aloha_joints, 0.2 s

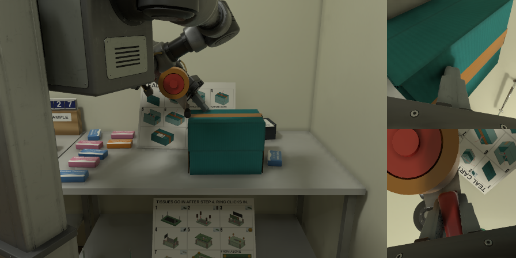R joints 82 -9 -122 106 24 -102 43, 519 123 341, 95 19 -24, -31 53 -79, 22. L joints 82 7 -120 50 -18 39 -23, 658 -16 207, -2 -72 -69, -2 -69 72, 0. Torso joints 873. Base. Camera -464 -610 517, 83 48 -30, 50 -87 -1
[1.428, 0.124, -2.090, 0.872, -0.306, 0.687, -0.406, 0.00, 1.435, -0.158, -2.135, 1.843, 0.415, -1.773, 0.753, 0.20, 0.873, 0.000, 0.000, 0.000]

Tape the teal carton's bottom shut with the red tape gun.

[1.421, 0.115, -2.097, 0.858, -0.311, 0.687, -0.404, 0.00, 1.414, -0.208, -2.167, 1.790, 0.393, -1.785, 0.761, 0.00, 0.873, 0.000, 0.000, 0.000]
